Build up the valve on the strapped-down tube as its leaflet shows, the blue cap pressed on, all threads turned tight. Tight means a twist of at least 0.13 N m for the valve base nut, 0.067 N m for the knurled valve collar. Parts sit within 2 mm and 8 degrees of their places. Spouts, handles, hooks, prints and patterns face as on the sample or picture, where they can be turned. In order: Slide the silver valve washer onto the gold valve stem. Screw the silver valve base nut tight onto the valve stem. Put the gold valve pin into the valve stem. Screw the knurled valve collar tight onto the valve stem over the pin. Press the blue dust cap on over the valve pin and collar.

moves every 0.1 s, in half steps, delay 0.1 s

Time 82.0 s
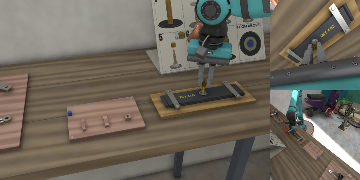C534 R549612419500600500407500536012

R501498499500640500500
R501498499500640500500
R501498499500640500500
R501498499500628500500
R501498499500610500500
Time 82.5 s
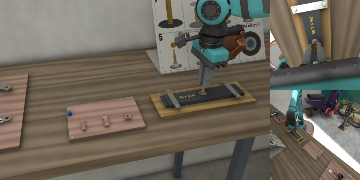C534 R549612419500600500477500597012

R501496499500578500500
R501496499500546500500
hold
hold
hold
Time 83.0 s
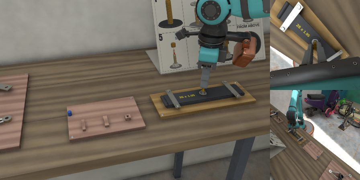C534 R549612419500600500530500596012

hold
R501496499500500500510
R501496499500500500507
R503498500500496500500
R503500500500476500500
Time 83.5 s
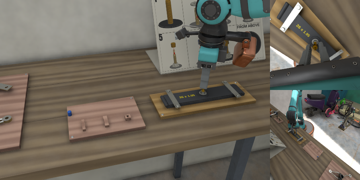C534 R549611419500600500530500595022

R503498500500450500500
R501498499500416500500
R500498500500390500500
R500498500500372500500
R501498499501366501500
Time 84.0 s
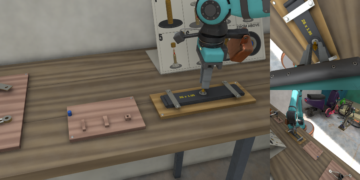C534 R549611419500600500492500600019

R501498499501362501500
R503498497501362501500
R503498500500360500500
R503498500500362500500
R503496500500362500500
